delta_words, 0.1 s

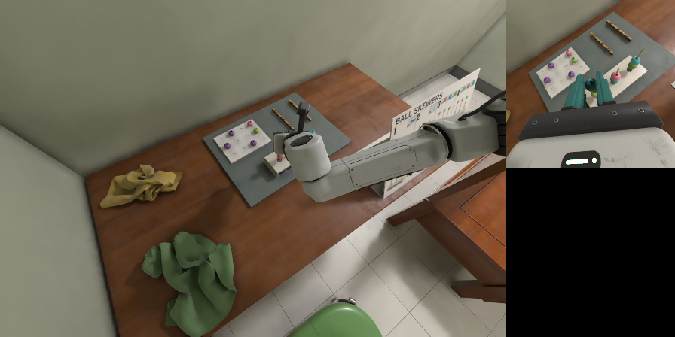R 96 482 395, -6 64 76, 100 0 7, 23. Base. Head -30 60. Camera 668, 0 87 50, 100 0 0

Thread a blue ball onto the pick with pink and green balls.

R down 6 near 1 close 2 B500500500
